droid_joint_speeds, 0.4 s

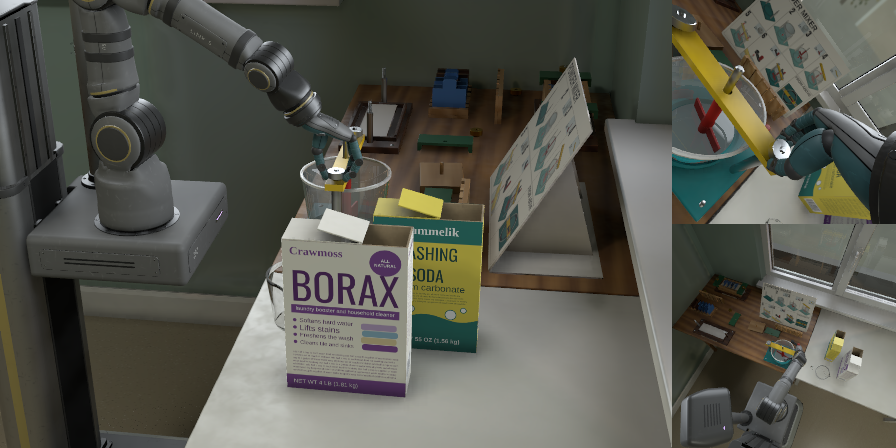R joints 9 -13 1 133 25 27 -37, 418 -2 174, -1 0 -100, 98 19 -1, 21, tips 11 23 104, 18 57 105, 3 56 106. Torso joints 485. Base. Camera 682 -1574 821, -15 89 -42, 99 16 -1

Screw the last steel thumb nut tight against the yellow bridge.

[1.56, -0.21, 1.93, -0.20, -1.20, 0.49, 2.97, 0.92, 0.000, 0.000, 0.000, -0.001, -0.002, -0.003, 0.000, 0.000, 0.000, 0.001, 0.000, 0.000, 0.000]
